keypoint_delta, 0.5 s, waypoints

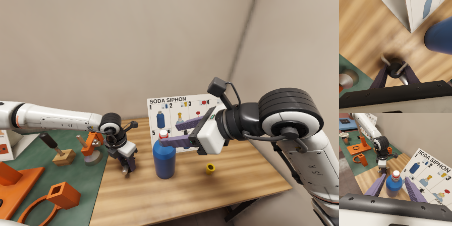R 12 269 249, -63 65 44, 58 0 82, 69. L -195 515 282, 0 100 0, 89 0 -46, 49. Base. Camera 541, 0 60 80, 100 0 0

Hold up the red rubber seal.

R487482505517513515511511492 L500500500492500504509500495
